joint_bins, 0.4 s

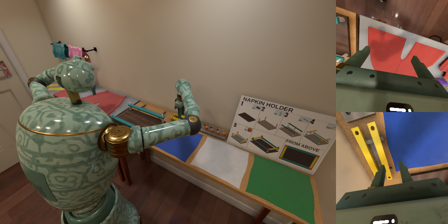R joints 104 48 -75 85 133 -128 -3, 598 -305 96, 0 1 -100, -100 7 0, 36. L joints 125 74 -81 118 164 -143 104, 432 355 190, 0 0 -100, 0 100 0, 110. Torso joints 173. Base. Camera -167 -610 687, 73 39 -57, 47 -88 0

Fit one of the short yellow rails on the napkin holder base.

115 120 138 95 106 136 94 83 128 128 128 128 128 128 128 255 128 128 128 128
